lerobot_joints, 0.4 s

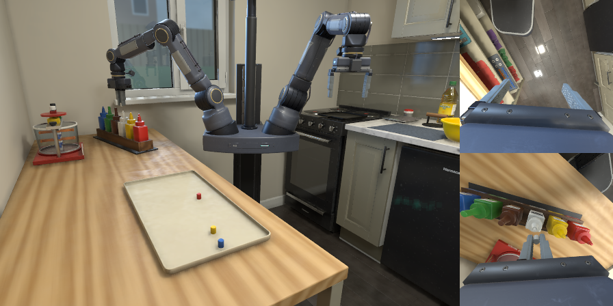R joints 46 15 -68 83 22 73 -91, 6 -647 221, 1 0 -100, 39 92 1, 13. L joints 0 10 -1 86 -20 83 1, 431 308 305, 0 0 -100, 0 100 0, 110. Torso joints 582. Base. Camera 1427 -101 395, -96 0 -29, 0 100 0
{"right_j1.pos": 45.9, "right_j2.pos": 15.4, "right_j3.pos": -67.6, "right_j4.pos": 82.7, "right_j5.pos": 22.3, "right_j6.pos": 73.1, "right_j7.pos": -90.9, "right_grip.pos": 12, "left_j1.pos": 0.4, "left_j2.pos": 10.4, "left_j3.pos": -0.8, "left_j4.pos": 86.4, "left_j5.pos": -20.0, "left_j6.pos": 83.3, "left_j7.pos": 1.2, "left_grip.pos": 100, "t1.pos": 581.9, "forward.pos": 0.0, "left.pos": 0.0, "turn_left.pos": 0.0}

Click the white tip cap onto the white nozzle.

{"right_j1.pos": 48.4, "right_j2.pos": 16.5, "right_j3.pos": -66.8, "right_j4.pos": 82.9, "right_j5.pos": 23.8, "right_j6.pos": 72.4, "right_j7.pos": -92.9, "right_grip.pos": 0, "left_j1.pos": 0.4, "left_j2.pos": 10.3, "left_j3.pos": -0.8, "left_j4.pos": 86.5, "left_j5.pos": -20.1, "left_j6.pos": 83.3, "left_j7.pos": 1.3, "left_grip.pos": 100, "t1.pos": 581.9, "forward.pos": 0.1, "left.pos": 0.0, "turn_left.pos": 0.0}
